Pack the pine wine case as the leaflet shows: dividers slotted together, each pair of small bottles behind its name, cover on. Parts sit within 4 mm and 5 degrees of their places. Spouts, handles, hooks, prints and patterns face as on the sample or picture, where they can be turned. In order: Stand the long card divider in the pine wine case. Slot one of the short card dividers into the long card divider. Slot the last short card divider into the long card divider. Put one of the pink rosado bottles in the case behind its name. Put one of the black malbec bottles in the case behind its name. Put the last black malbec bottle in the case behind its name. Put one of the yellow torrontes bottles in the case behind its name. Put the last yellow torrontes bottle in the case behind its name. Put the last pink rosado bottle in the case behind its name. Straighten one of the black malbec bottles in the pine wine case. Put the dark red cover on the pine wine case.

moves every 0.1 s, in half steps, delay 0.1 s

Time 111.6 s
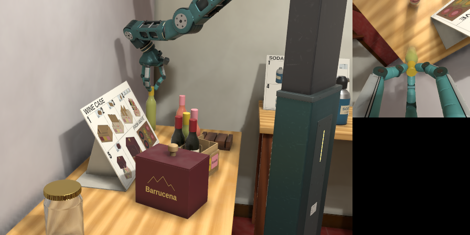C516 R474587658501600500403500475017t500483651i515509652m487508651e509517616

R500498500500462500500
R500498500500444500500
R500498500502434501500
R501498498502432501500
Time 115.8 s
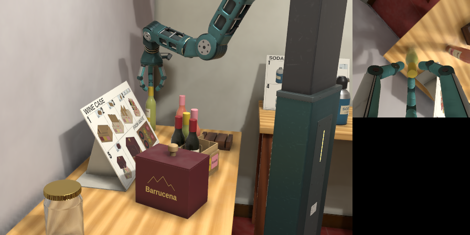C516 R474587658500600500509500400037t500473652i524514652m477513652e529537601

R500500500500564500500
R500500500500564500500
R498500499500564500500
R498500499498564499500
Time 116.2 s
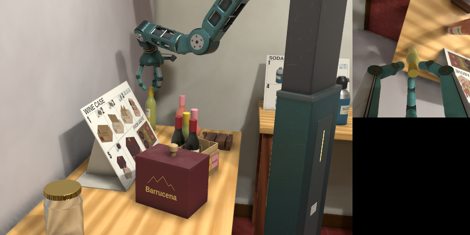C516 R474587658500600500461500408037t500473652i524514652m477513652e522533604

R500500500498564499500
R499500502500562500500
R499498502500552500500
R500498500500534500500
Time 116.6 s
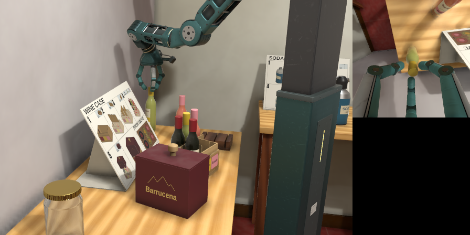C516 R474587658500600500423500436037t500473652i524514652m477513652e515527609

R500500500500518500500
hold
hold
hold
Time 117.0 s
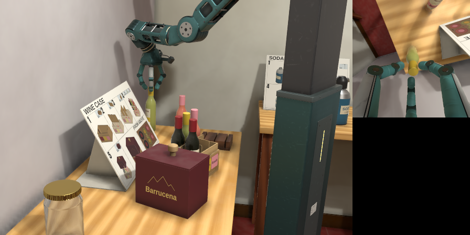C516 R474587658500600500416500446037t500473652i524514652m477513652e513524611

hold
hold
R500502500
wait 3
R499500497
R498500495500502500500
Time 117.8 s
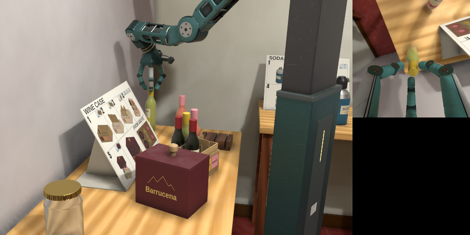C516 R474587658500600500416500445037t500473652i524514652m477513652e513524611

R498498495
hold
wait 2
Rt500505500i496498500m504498500
Rt500511500i491495500m509495500
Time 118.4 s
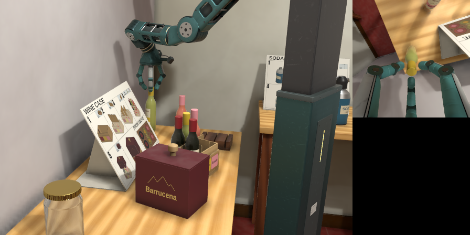C516 R473587658500600500416500446037t500473652i524514652m477513652e513524611

Rt500511500i490494500m510494500
Rt500502499i497499499m503499499
Rt500508496i489494494m510494494
Rt500515491i480489487m518489488
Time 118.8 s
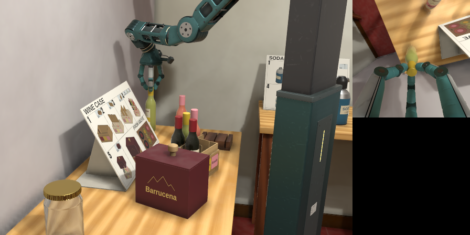C516 R473587658500600500416500446021t500482653i517510653m484509652e513524611

Rt500520489i476486484m523486485
Rt500513494i483490491m516491492
R500492500i484491491m514492492
R501484498500496500500
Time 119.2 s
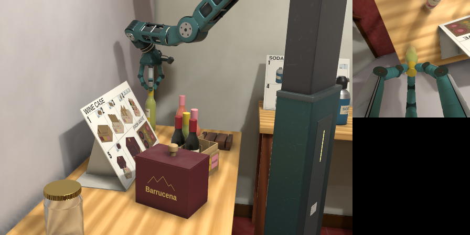C516 R473587658500600500416500446017t500483651i515509651m486508650e513524611

R501472498500490500500
R500460500500482500500
R500452500500474500500t500513493i483489490m516491491
R500452500500466500500t500515492i480488488m518489489
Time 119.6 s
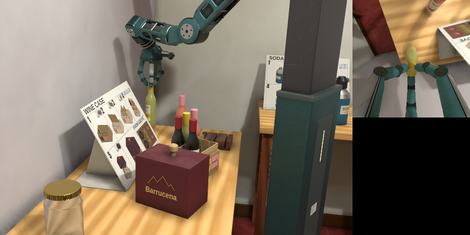C516 R473581658500600500420500440018t500483651i516509651m486508651e514525610

R502454501500464500500t500517491i478487486m520488487
R502454501501464498500t500518490i477486485m521487486
R500456500501464498500i477486485
R500458500500464500500i477486485
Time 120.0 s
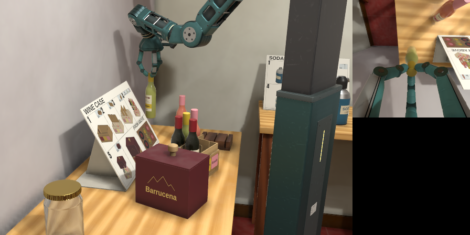C516 R473571658500600500439500421017t500484651i515509651m486508651e516528608

R500458500500464500500
R500458500500466500500
R501462498500470500500
R500470500500474500500
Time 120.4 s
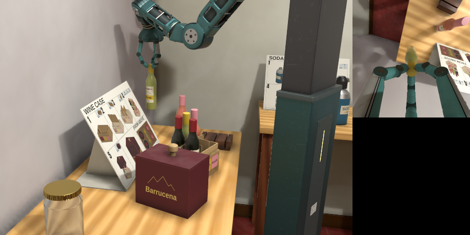C516 R473562658500600500462501407017t500484651i515509651m486508651e517529607

R500478500500480500500
R500484500500488500500
R502492501500494500500i478486485m521487486
R500496500i478485485m521487486
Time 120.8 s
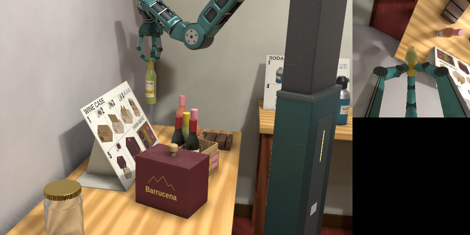C516 R473557658500600501477501403017t500484651i515509651m486508651e518529607

Ri478485485m521487486
Ri478485485m521487486
Ri478485485m521487486
Ri478485485m521487486 B497500502
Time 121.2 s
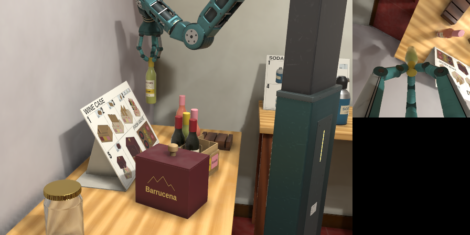C516 R473557658500600500478501402017t500484651i515509651m486508651e518529607

Ri478485484m521487486 B487500510
Ri478485484m521487486 B474500520
R506494492i478485484m521487486 B461499530
Ri478485485m521487486 B451498538
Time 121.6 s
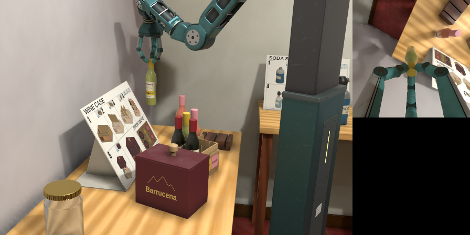C516 R474558652501600500481500402017t500484651i515509651m486508651e521529602

Ri478485485m521487486 B444498543
Ri478485485m521487486 B440498545
R502498501i478485485m521487487 B440497546
Ri478485485m521487487 B443497544
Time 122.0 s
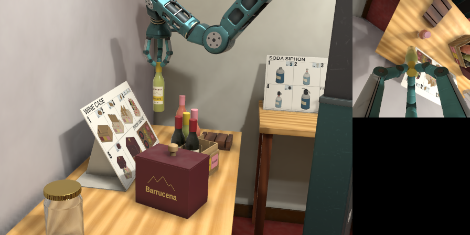C516 R484557623500600501493501400017t500484651i515509651m486508651e536529580

Ri478485485m521487487 B449498537
R498500504i478485484m520487486 B457499530
Ri478485485m521487486 B469499523
R495502504498500499500i478485485m520487486 B482499514
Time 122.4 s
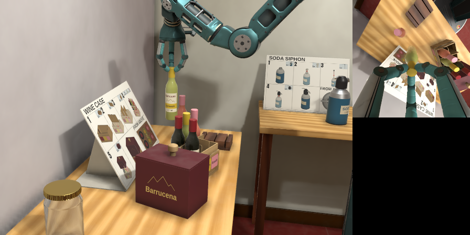C516 R496556597500600501505501400017t500484651i515509651m486508651e552529561

R492504507i478484484m520487486
R492504507i478484484m520487486
Ri478484484m520487486
Ri478484484m520487486
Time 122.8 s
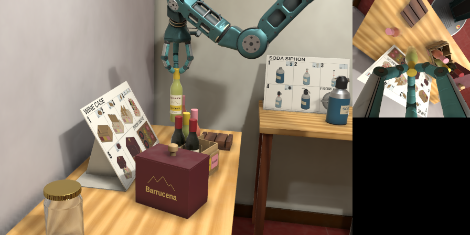C516 R499557593500600500508500400017t500484651i515509651m486508651e556529558

Ri478484485m520487487
Ri478484485m520487487
Ri478484484m520487486
Ri478484484m520487486
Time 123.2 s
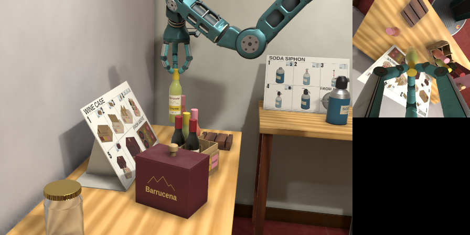C516 R499557593500600500508500400017t500484651i515509651m486508651e556529558

Ri478484484m520487486
Ri478484485m520487487
R504496497500498500500i478484485m520487487 B500500500
R511494492500496500500i478484484m520487486
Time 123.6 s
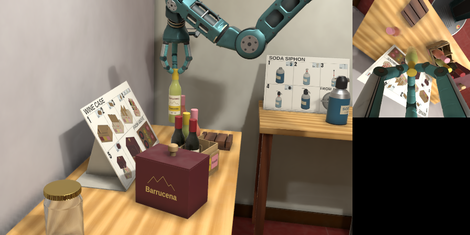C516 R498557593501600500508500400017t500484651i515509651m486508651e556529558

R518494487500490500500i478484484m520487486
R527494478500482500500i478484484m520487486
R537490468500474500500i478484485m520487487
R548486460500468500500i478484485m520487487
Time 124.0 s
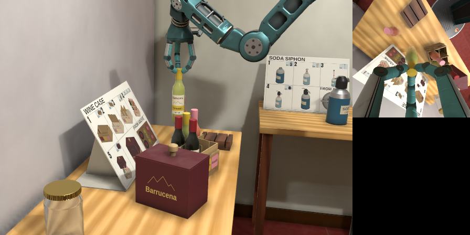C516 R502556590500600500516500401017t500484651i515509651m486508651e559532556

R554484454500466500500i478483484m520487486
R556486450500464500500i478483484m520487486
R555486452498464499500i478483484m520486486
R552488453499464497500i479483484m520486486
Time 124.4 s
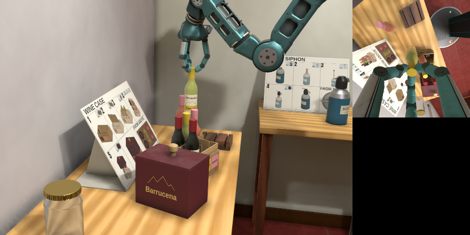C516 R513553581500600501540501408017t500484651i515509651m486508651e569539552

R547488453499462497500i479483484m520486486
R544490451498464499500i479483484m520486486
R537492447498464499500i479483484m520486486
R528494442500464500500i479483485m520486487
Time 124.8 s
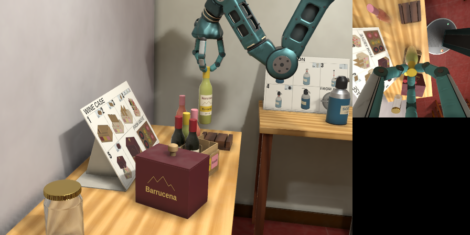C516 R524551570500600500564500423017t500484651i515509651m486508651e578543548

R516496440500464500500i479483485m520486487
R499500438498464499500i479483485m520486487
R485504438498464499500i479483484m520486486
R470508441498464499500i479483484m520486486
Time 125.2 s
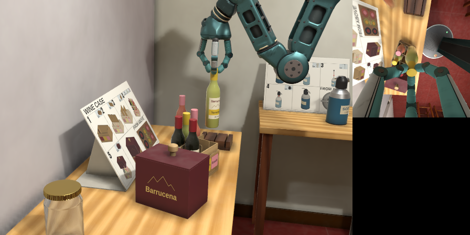C516 R528550557500600501583500444017t500484651i515509651m486508651e583544544

R464508447500468500500i479483484m520486486
R464508456499474502500i479483484m520486486
R471506469499480502500i479483484m520486486
R481502481499486502500i479483485m520486487
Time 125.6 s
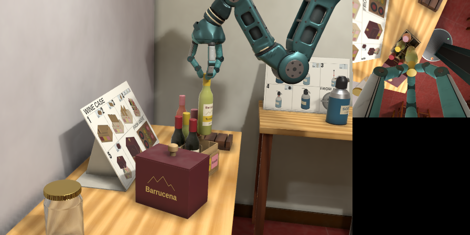C516 R521552545500600501594500466017t500484651i515509651m486508651e581544541

R489500490498492499500i479483485m520486487
R496500495i479483485m520486487
R500500500499500502500i479483485m520486487
Ri479483485m519486487
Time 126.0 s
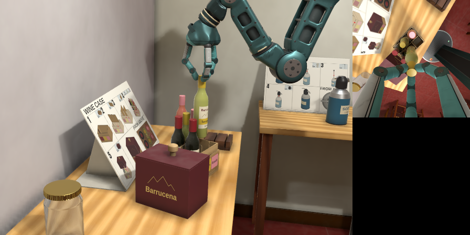C516 R518553542501600500596499473017t500484651i515509651m486508651e579543540

Ri479482485m519486487
Ri479482485m519486487
Ri479482485m519486487
Ri479482484m519486487
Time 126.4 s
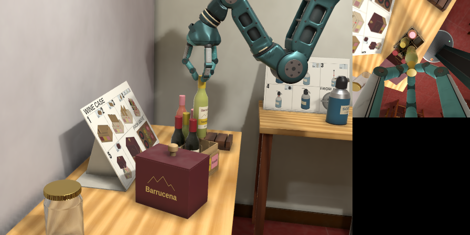C516 R518553542500600500596500473017t500484651i515509651m486508651e580544540

Ri479482484m519486487
R500500500t500518490i479482484m519486487
R501508503498500499500i479482484m519486487
R502520505i479482484m519486487
R503532504497500501500i479482484m519486487
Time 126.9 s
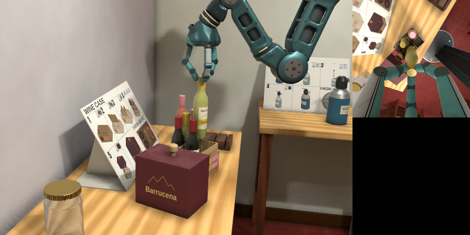C516 R518554543500600500596500472017t500484651i515509651m486508651e581544541

R502542501i479482484m519486487
R502550501i479482484m519486487
R503556504i479482484m519486487
R501564503i479482484m519486487
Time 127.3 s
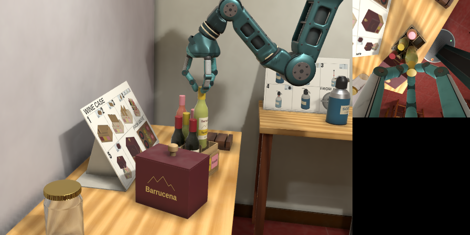C516 R518563543500600498596499473017t500484651i515509651m486508651e587546541

R500570500i479482484m519486487
R501566498i479482484m519486487
R499552497i479482484m519486487
R499536497t501519490i479482484m519486487
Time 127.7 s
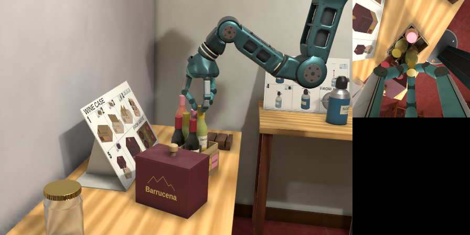C516 R518578543500600498596499473017t500484651i515509651m486508651e595547542

R500520500i479482484m519486487
R500508500i479482484m519486487
Ri479482484m519486487
Ri479482484m519486487
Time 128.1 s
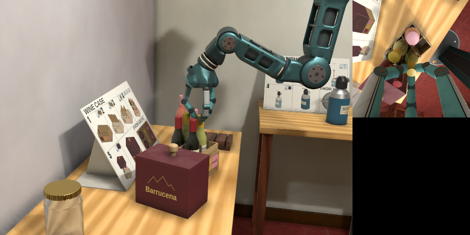C516 R518584543500600498596500473017t500484651i515509651m486508651e598547542

Ri479482484m519486487
R502500501t500512494i487489491m512491493
Rt500502499i498498499m502498499
Rt500499500i501500500m499500500
Rt500499500i501501500m499501500
Rt500498500i501501500m499501500
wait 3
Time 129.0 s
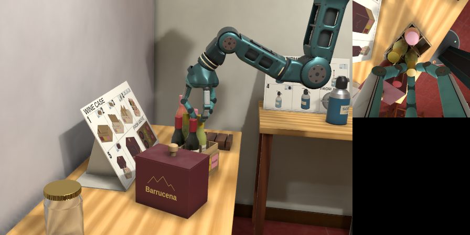C516 R518584543500600499596500473023t500480651i518510651m484510651e598547542

R500496500
R500486500500506500500
R500474500500516500500
R499462502501528498500
R496458512501540498500
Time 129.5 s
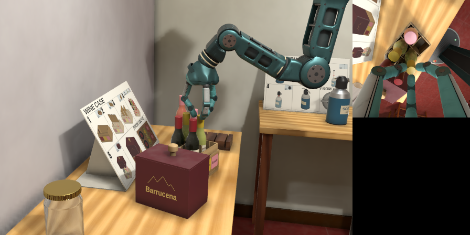C516 R518581543500600498594500467023t500480651i518510651m483510651e597547542

R494466529501550498500t500498500i501501500m498501500
R492478545501554498500t500497501i502501501m497502501
R491490561501558498500
R489498573501562498500
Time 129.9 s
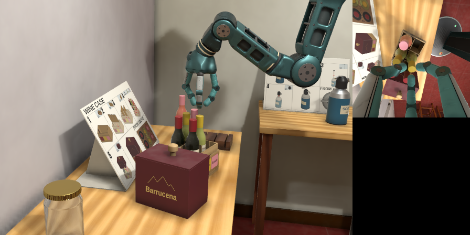C516 R517574549500600499577499436025t500479652i518511652m482510651e589546541

R488502579501562498500
R488504584503560499500t500499500
R487506586503560499500
R487508586503560499500
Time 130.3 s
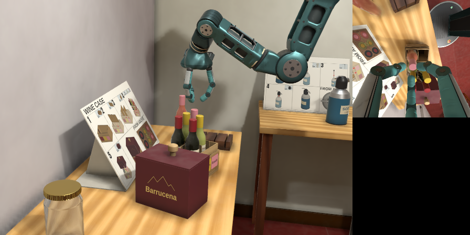C516 R514574566501600499540499408028t500477652i519511652m481511652e581544545

R488508587502560501500
R487508588502562501500
R487508588501562498500
R486508587501560498500
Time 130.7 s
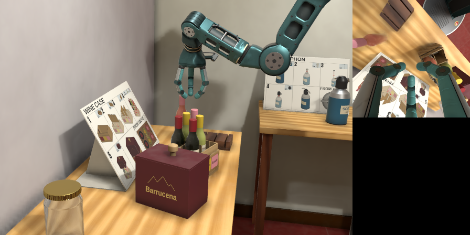C516 R511576585500600499494499400029t500477652i519511652m481511652e571539552

R486510587503560499500
R486510587502560501500
R487508586502558501500
R489508578500552500500
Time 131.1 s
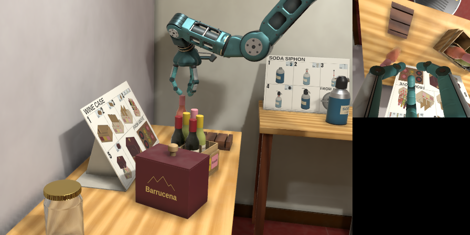C516 R508578605500600499450500414029t500477652i519511652m481511652e559530563

R491508565500544500500
R493506548502534501500
R496502529502522501500
R498502517500512500500
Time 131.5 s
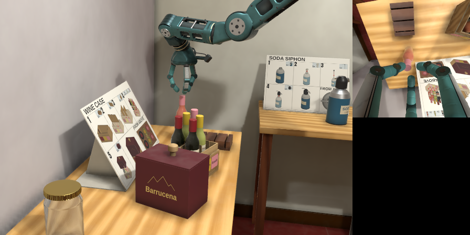C516 R506579619500600499424500436029t500477652i519511652m481511652e549517575

R499500506500506500500
hold
hold
hold
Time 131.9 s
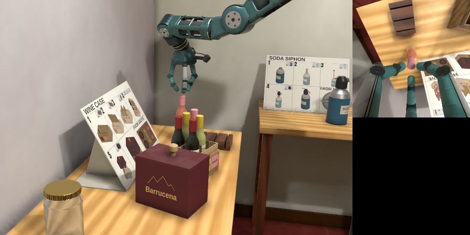C516 R506579622500600500420500441029t500477652i519511652m481511652e548513578

R500512500t500498500i503502500m497502500
R500524500500498500500
R500532500i502501500
R500534500
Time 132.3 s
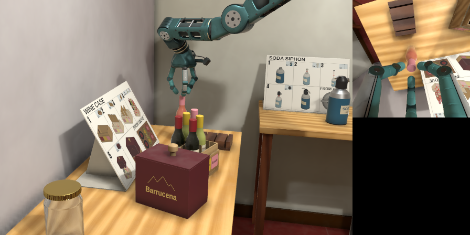C516 R506583622500600500420500440033t500475652i522512652m478512652e547513578

R501522498
hold
R500500500
R500500500
hold
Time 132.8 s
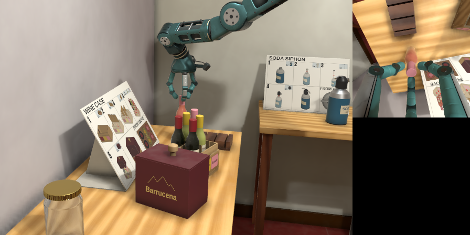C516 R506587621500600500420500440034t500475652i522513652m478513652e546511578

Rt500502500i498499500m502499500
Rt500508500i493496500m507496500
Rt500504500i498499500m503498500
Rt500506498i492495497m508495497
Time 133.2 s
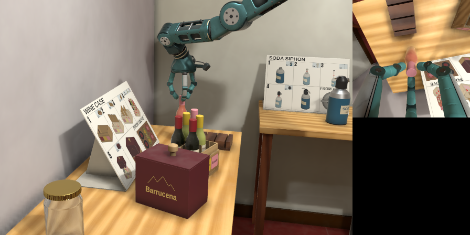C516 R506587622500600500420500440026t500479652i519511652m481511652e546511578

Rt500502500i498499500m501499500
Rt500504501i497498501m503498501
Rt500503499i496498498m504498498
Rt500510494i486492491m515491491
Rt500517489i477487484m524486484
Rt500518490i477487485m524486484
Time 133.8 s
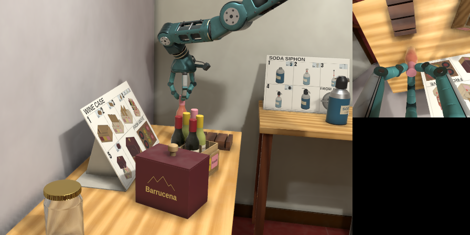C516 R506587622500600500420500440019t500483652i515509651m484509652e546511578

R500498500500498500500
R500498500500490500500
R500498500500478500500
R500498500502456501500
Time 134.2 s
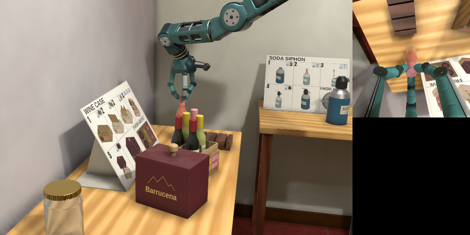C516 R506587622500600499422500437017t500484651i514508651m485509651e547512578

R500498500502436501500
R500498500500426500500
R501498498500424500500
R503500499500424500500
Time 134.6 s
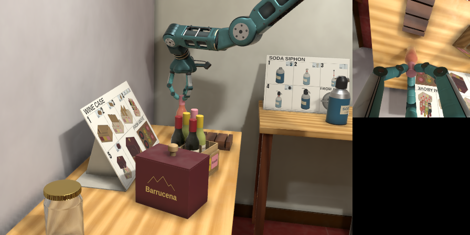C516 R505587622500600500456500410017t500484651i514508651m485509651e554523573

R502500501502430501500
R500498500502448501500
R500498500500470500500
R500498500500486500500
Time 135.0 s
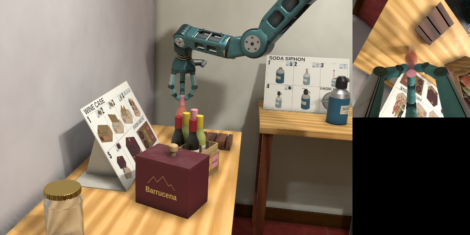C516 R506587622500600500505500400017t500484651i514508651m485509651e563531569

hold
hold
hold
hold
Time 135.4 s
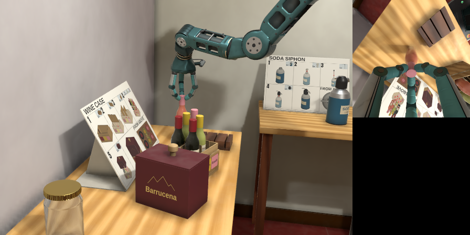C516 R506587622500600500511500401017t500484651i514508651m485509651e564531569

hold
R502496501
hold
hold
